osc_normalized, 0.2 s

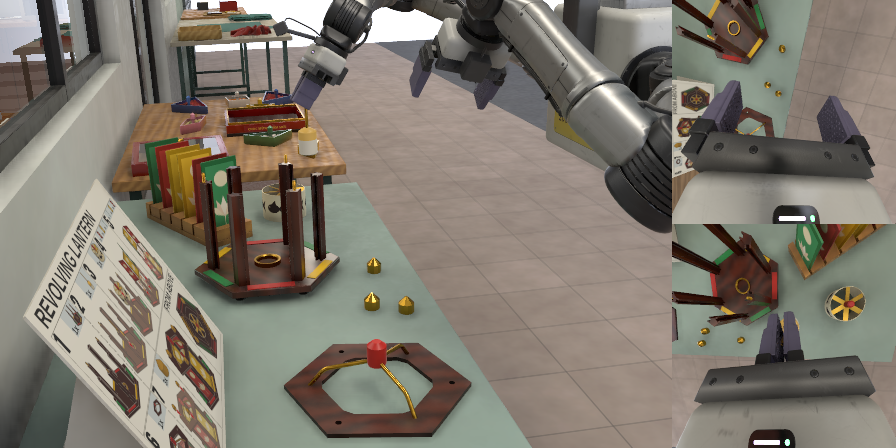R 582 -152 285, 55 8 -83, 14 -99 0, 5. L 402 193 350, 23 -54 -81, -97 -4 -24, 94. Base. Camera 744 1251 548, -14 -93 -35, -99 17 -3

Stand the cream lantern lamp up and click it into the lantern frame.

[0.120, 0.237, 0.200, 0.002, -0.010, 0.086, 1.00, 0.000, 0.000, 0.000, 0.000, 0.000, 0.000, -1.00, 0.000, 0.000, 0.000]
